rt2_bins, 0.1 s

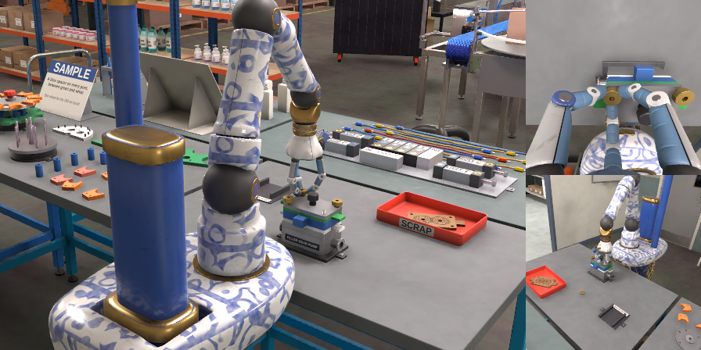R 431 83 134, 1 0 -100, -49 -87 0, 20, tips 0 -19 146, 15 7 146, -17 8 146. Base. Camera -877 -814 784, 73 58 -36, 62 -78 1

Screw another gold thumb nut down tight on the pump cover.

0 128 128 129 127 129 150 216 128 128 128 129 129 128 127 128 128 128 128 128
